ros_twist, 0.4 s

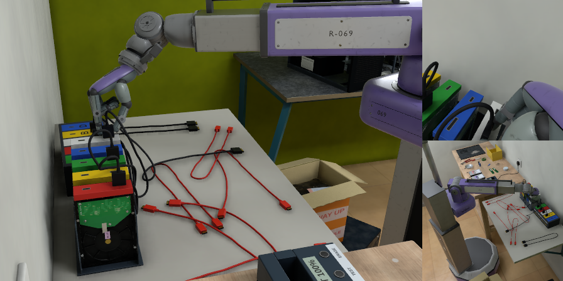R 606 -369 184, 13 36 -93, 96 -27 3, 0, tips 18 38 119, 16 69 123, 7 33 70, -8 29 64, -17 31 57. Base. Camera 971 518 604, -52 -74 -43, -82 57 2

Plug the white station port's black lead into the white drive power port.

twist: {linear: {x: -0.004, y: 0.003, z: -0.003}, angular: {x: 0.01, y: 0.02, z: -0.24}}
gripper: {position: 0.000}
thumb: {thumb_x: 0.000, thumb_y: 0.000, thumb_z: 0.000}
index: {index_x: 0.000, index_y: 0.000, index_z: 0.000}
middle: {middle_x: 0.000, middle_y: 0.000, middle_z: 0.000}
ring: {ring_x: 0.000, ring_y: 0.000, ring_z: 0.000}
little: {little_x: 0.000, little_y: 0.000, little_z: 0.000}
cmd_vel: {linear: {x: 0.000, y: 0.000}, angular: {z: 0.000}}
